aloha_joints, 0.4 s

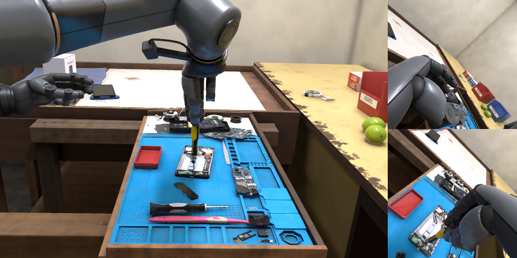R joints 73 46 -55 62 107 -65 -47, 722 -152 129, 7 6 -100, 35 94 8, 4, tips 17 35 122, 24 55 125, 6 56 124, -14 43 56. L joints 122 13 -128 115 -143 99 60, 540 25 151, 89 -45 -6, -46 -89 -5, 42, tips 17 -17 124, 26 -76 124, 6 -75 124, -13 -41 66. Torso joints 496. Camera 451 -746 353, 39 85 -36, 91 -40 3
[2.131, 0.229, -2.227, 2.008, -2.497, 1.736, 1.053, 0.44, 0.017, -0.017, 0.124, 0.026, -0.076, 0.124, 0.006, -0.075, 0.124, -0.013, -0.041, 0.066, 1.266, 0.808, -0.965, 1.082, 1.862, -1.138, -0.825, 0.04, 0.017, 0.035, 0.122, 0.024, 0.055, 0.125, 0.006, 0.056, 0.124, -0.014, 0.043, 0.056, 0.496]

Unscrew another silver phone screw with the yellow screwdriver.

[2.128, 0.227, -2.228, 2.003, -2.498, 1.735, 1.053, 0.44, 0.017, -0.017, 0.123, 0.027, -0.076, 0.124, 0.006, -0.076, 0.124, -0.013, -0.041, 0.066, 1.329, 0.667, -0.906, 0.790, 1.921, -1.344, -1.142, 0.00, 0.018, 0.046, 0.119, 0.024, 0.050, 0.123, 0.006, 0.050, 0.121, -0.013, 0.043, 0.056, 0.496]
